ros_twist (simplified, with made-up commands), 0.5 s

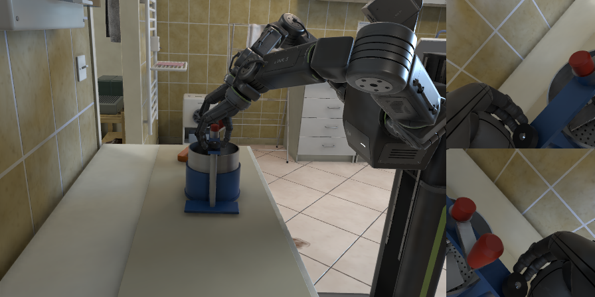R 535 -59 996, 0 -2 -100, 98 19 0, 31, tips 11 18 104, 18 63 105, 3 62 104, -10 60 103, -23 61 92. L 534 140 995, -2 0 -100, -99 12 2, 31, tips 13 -18 104, 18 -62 105, 3 -62 105, -10 -61 102, -23 -62 92. Base. Camera 538 997 1275, -3 -95 -32, -100 1 4

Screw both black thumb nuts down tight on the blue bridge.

right_twist: {linear: {x: 0.002, y: -0.002, z: -0.001}, angular: {x: -0.01, y: 0.00, z: 1.07}}
right_gripper: {position: 0.034}
right_thumb: {thumb_x: 0.003, thumb_y: -0.002, thumb_z: 0.001}
right_index: {index_x: 0.000, index_y: 0.000, index_z: 0.000}
right_middle: {middle_x: 0.000, middle_y: 0.002, middle_z: 0.002}
right_ring: {ring_x: 0.000, ring_y: 0.001, ring_z: 0.000}
right_little: {little_x: 0.000, little_y: 0.002, little_z: 0.000}
left_twist: {linear: {x: 0.002, y: -0.003, z: -0.001}, angular: {x: 0.01, y: 0.00, z: 1.06}}
left_gripper: {position: 0.034}
left_thumb: {thumb_x: -0.002, thumb_y: 0.001, thumb_z: 0.000}
left_index: {index_x: 0.000, index_y: 0.000, index_z: 0.000}
left_middle: {middle_x: 0.000, middle_y: 0.000, middle_z: 0.000}
left_ring: {ring_x: 0.000, ring_y: 0.000, ring_z: 0.000}
left_little: {little_x: 0.000, little_y: 0.000, little_z: 0.000}
cmd_vel: {linear: {x: 0.000, y: 0.000}, angular: {z: 0.000}}
